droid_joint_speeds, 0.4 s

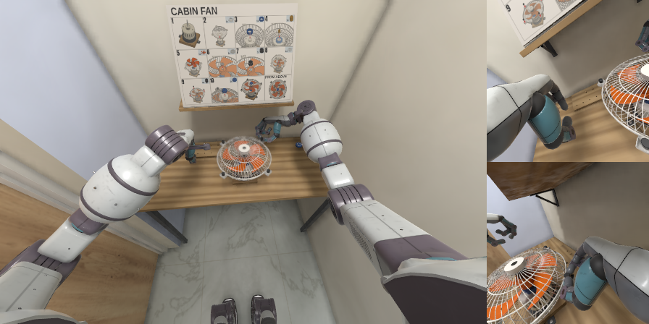R joints 51 20 -13 66 82 -90 -18, 741 -154 153, -48 55 -68, 74 67 3, 1, tips 25 42 133, 27 71 135, 9 56 78. L joints 41 39 -38 128 14 -92 56, 615 164 215, 14 1 -99, -98 -13 -14, 7, tips 24 -39 133, 26 -78 135, 9 -55 93. Torso joints 540. Base. Head -5 51. Camera 140 -7 732, 62 -6 -78, -9 -100 0

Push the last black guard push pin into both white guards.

[0.00, 0.01, 0.00, 0.01, 0.00, -0.01, 0.01, 0.98, -0.002, -0.035, 0.015, -0.006, 0.031, 0.016, 0.000, 0.000, 0.000, 0.00, 0.00, 0.00, 0.00, 0.00, 0.00, 0.00, 0.94, 0.000, 0.000, 0.000, 0.000, 0.000, 0.000, 0.000, 0.000, 0.000, 0.000, 0.000, 0.000, 0.000, 0.00, 0.00]
